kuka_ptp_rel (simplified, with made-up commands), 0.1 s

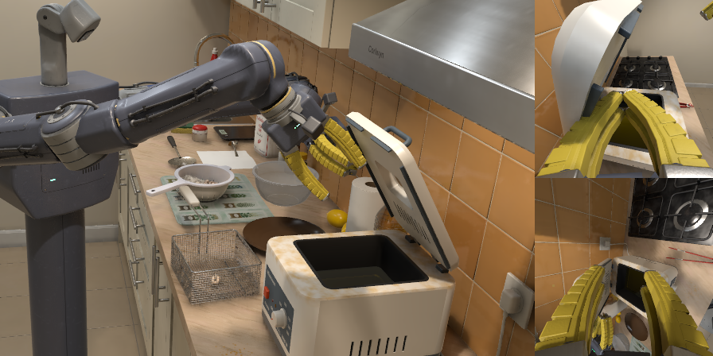R joints 105 2 -60 33 -123 93 39, 849 25 479, 45 51 -73, -38 -63 -68, 61. L joints 101 64 -88 117 -144 53 39, 698 298 386, 89 -30 -34, -32 -95 -1, 0. Camera 1429 -858 873, -60 72 -36, 74 66 8

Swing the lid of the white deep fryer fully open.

R: PTP_REL {A1 -0.95, A2 1.39, A3 1.30, A4 0.65, A5 -0.29, A6 -3.60, A7 0.47}
R: GRIP(60.1)
L: PTP_REL {A1 0.60, A2 0.34, A3 -0.83, A4 -2.52, A5 -0.17, A6 -2.20, A7 0.24}
